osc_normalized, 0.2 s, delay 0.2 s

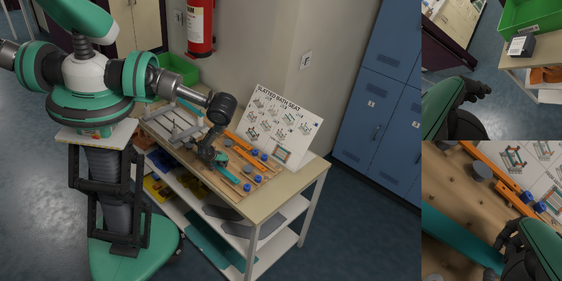R 173 -468 20, -1 0 -100, 79 -62 0, 14, tips 17 26 106, 17 67 107, 6 44 68, -10 41 61, -21 40 55. L 328 378 331, 0 0 -100, -100 -1 0, 96, tips 15 12 123, 21 -106 124, 4 -106 125, -13 -107 122, -28 -104 102. Base. Camera -1022 -634 1220, 75 13 -65, 18 -98 2

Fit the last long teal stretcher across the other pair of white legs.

[-0.001, -0.003, 0.016, 0.000, 0.000, 0.000, 1.00, 0.000, 0.000, 0.000, 0.000, 0.000, 0.000, 0.000, 0.000, -0.018, 0.000, 0.006, -0.010, -0.002, 0.005, -0.007, 0.000, 0.000, 0.000, 0.000, 0.000, 0.000, -1.00, 0.000, 0.000, 0.000, 0.000, 0.000, 0.000, 0.000, 0.000, 0.000, 0.000, 0.000, 0.000, 0.000, 0.000, 0.000, 0.000, 0.000, 0.000]
